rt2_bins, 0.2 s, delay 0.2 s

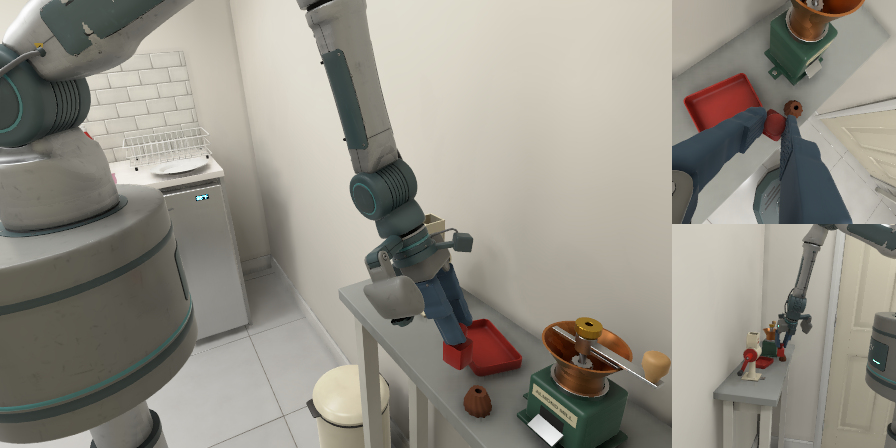R 482 -365 107, 18 -42 -89, -91 -41 1, 23. Camera 82 -718 520, 47 79 -39, 84 -54 -8

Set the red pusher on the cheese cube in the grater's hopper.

0 141 145 151 126 126 121 254
